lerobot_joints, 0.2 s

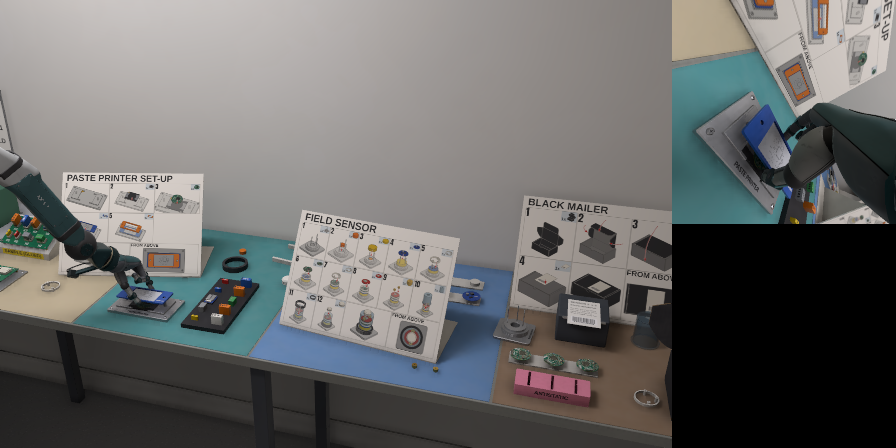R joints -63 84 68 -17 -40, 377 599 848, 45 3 -89, -6 100 1, 35, tips 15 13 124, 15 81 125, 6 45 63. Torso joints 858. Base. Camera 1438 -752 1835, -32 84 -43, 94 35 -1
{"j1.pos": -63.0, "j2.pos": 84.3, "j3.pos": 68.3, "j4.pos": -17.5, "j5.pos": -39.8, "grip.pos": 37, "thumb_x.pos": 14.9, "thumb_y.pos": 12.5, "thumb_z.pos": 124.3, "index_x.pos": 14.9, "index_y.pos": 81.2, "index_z.pos": 125.3, "middle_x.pos": 6.2, "middle_y.pos": 44.7, "middle_z.pos": 62.8, "t1.pos": 857.9, "forward.pos": 0.0, "left.pos": 0.0, "turn_left.pos": 0.0}

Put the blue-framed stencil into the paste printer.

{"j1.pos": -63.0, "j2.pos": 84.4, "j3.pos": 68.1, "j4.pos": -17.5, "j5.pos": -39.8, "grip.pos": 21, "thumb_x.pos": 16.3, "thumb_y.pos": 35.8, "thumb_z.pos": 120.3, "index_x.pos": 17.2, "index_y.pos": 57.2, "index_z.pos": 121.3, "middle_x.pos": 6.3, "middle_y.pos": 44.7, "middle_z.pos": 62.8, "t1.pos": 857.9, "forward.pos": 0.0, "left.pos": 0.0, "turn_left.pos": 0.0}
